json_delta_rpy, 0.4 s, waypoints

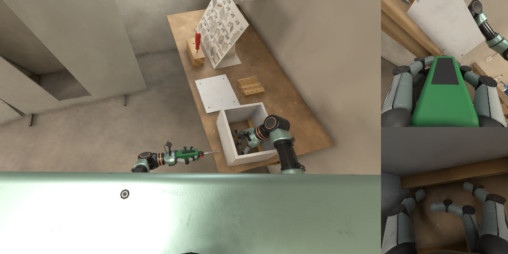R 364 -221 15, -8 47 -88, 100 6 -6, 44, tips 0 -47 145, 12 44 147, -12 -17 119. L 320 -18 15, 15 -99 -1, -70 -11 71, 35, tips 0 27 145, 12 -26 146, -12 -25 146. Base. Camera 113 1 774, 42 0 -91, 1 -100 0

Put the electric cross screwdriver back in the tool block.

{"right": {"position": {"x": 0.7, "y": -1.9, "z": 12.8}, "rotation": {"roll": -0.5, "pitch": 0.1, "yaw": 0.5}, "grip": 0.34, "thumb": {"thumb_x": 0.0, "thumb_y": -0.1, "thumb_z": -0.1}, "index": {"index_x": 0.0, "index_y": -0.2, "index_z": 0.0}, "middle": {"middle_x": 0.0, "middle_y": 0.2, "middle_z": 0.2}}, "left": {"position": {"x": 0.2, "y": 23.6, "z": 3.0}, "rotation": {"roll": 0.5, "pitch": -0.2, "yaw": -0.5}, "grip": 0.16, "thumb": {"thumb_x": 0.0, "thumb_y": -42.5, "thumb_z": -24.6}, "index": {"index_x": 0.0, "index_y": 34.6, "index_z": -15.3}, "middle": {"middle_x": 0.0, "middle_y": 34.3, "middle_z": -15.2}}}
